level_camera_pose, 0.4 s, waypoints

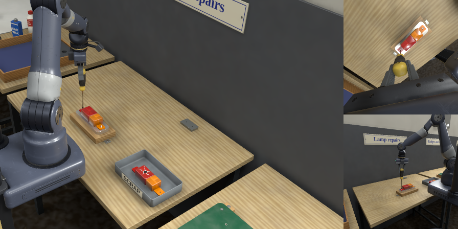R -315 904 1537, 0 100 0, 21 0 -98, 31. Base. Camera 1136, 4 57 82, 100 -8 0
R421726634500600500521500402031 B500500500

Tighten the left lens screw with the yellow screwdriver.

R421728634500600501463501407022 B499500500
